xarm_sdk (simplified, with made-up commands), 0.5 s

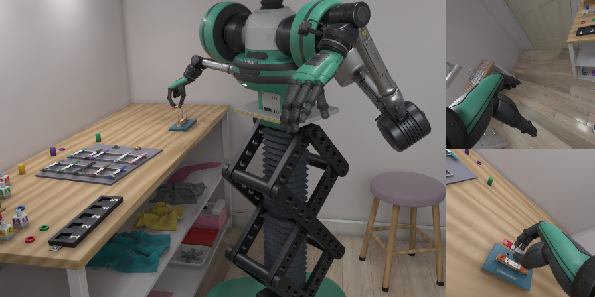R -93 -743 112, 3 -3 -100, 62 -78 4, 9, tips 15 35 124, 24 59 125, 6 58 125, -10 42 56, -22 42 50. L 321 404 333, 0 0 -100, -100 0 0, 96, tips 15 12 123, 21 -106 124, 4 -106 125, -13 -107 122, -28 -104 102. Base. Camera 1012 1027 576, -58 -75 -31, -79 62 -4
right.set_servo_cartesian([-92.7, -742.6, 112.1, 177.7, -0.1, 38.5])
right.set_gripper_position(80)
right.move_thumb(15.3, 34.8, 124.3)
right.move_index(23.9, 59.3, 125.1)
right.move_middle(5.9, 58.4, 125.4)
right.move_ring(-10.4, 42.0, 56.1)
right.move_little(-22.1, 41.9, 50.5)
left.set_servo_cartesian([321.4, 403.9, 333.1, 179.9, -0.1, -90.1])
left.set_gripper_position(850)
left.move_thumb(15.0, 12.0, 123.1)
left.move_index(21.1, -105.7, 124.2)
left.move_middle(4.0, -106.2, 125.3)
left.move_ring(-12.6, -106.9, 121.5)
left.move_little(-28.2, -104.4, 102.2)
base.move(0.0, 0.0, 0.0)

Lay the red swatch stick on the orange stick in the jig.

right.set_servo_cartesian([-114.9, -754.4, 105.5, 177.7, 0.3, 38.5])
right.set_gripper_position(0)
right.move_thumb(16.4, 51.2, 118.9)
right.move_index(22.6, 51.6, 122.6)
right.move_middle(5.5, 49.7, 121.7)
right.move_ring(-10.6, 42.2, 56.0)
right.move_little(-21.4, 41.1, 50.8)
left.set_servo_cartesian([321.6, 404.1, 332.9, 179.9, -0.1, -90.1])
base.move(0.1, 0.0, 0.0)
